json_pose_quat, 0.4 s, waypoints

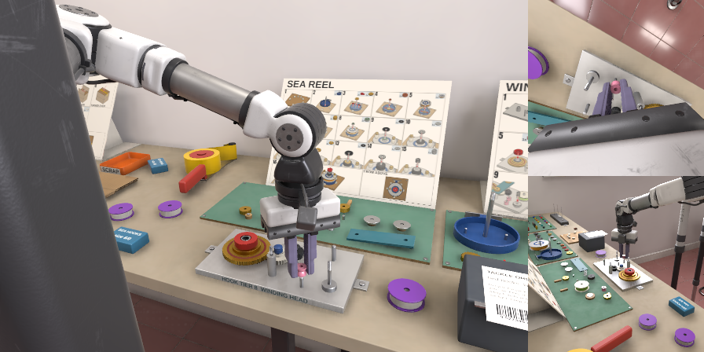R 539 -187 46, 0 0 -100, -47 88 0, 16. Base. Camera 44 -266 411, 89 24 -38, 24 -97 -5
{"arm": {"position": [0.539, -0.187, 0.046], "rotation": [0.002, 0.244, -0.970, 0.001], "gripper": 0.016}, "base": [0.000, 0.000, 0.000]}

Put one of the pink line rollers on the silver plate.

{"arm": {"position": [0.539, -0.187, 0.044], "rotation": [0.002, 0.244, -0.970, 0.002], "gripper": 0.000}}
